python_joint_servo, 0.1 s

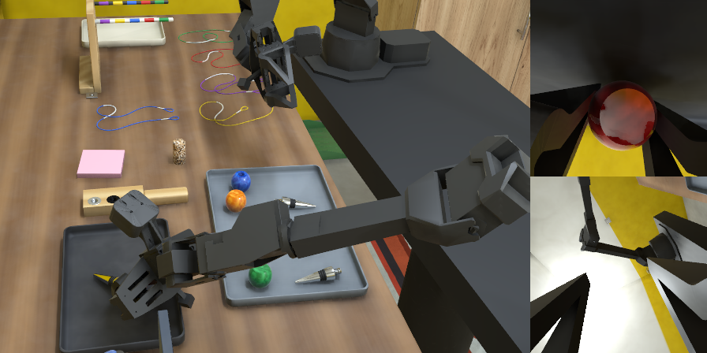R joints 32 21 115 108 71 145, 352 -72 196, -10 99 -3, -24 -5 -97, 44. L joints 25 54 62 41 26 -55, 654 123 19, 49 -55 -68, 75 66 0, 29. Camera 699 801 694, -27 -77 -58, -95 30 6
right.servo_j([0.558, 0.365, 2.014, 1.891, 1.241, 2.528])
right.gripper.move(0.044)
left.servo_j([0.444, 0.945, 1.074, 0.719, 0.446, -0.956])
left.gripper.move(0.029)

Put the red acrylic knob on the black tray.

left.servo_j([0.444, 0.945, 1.074, 0.721, 0.445, -0.956])
left.gripper.move(0.053)
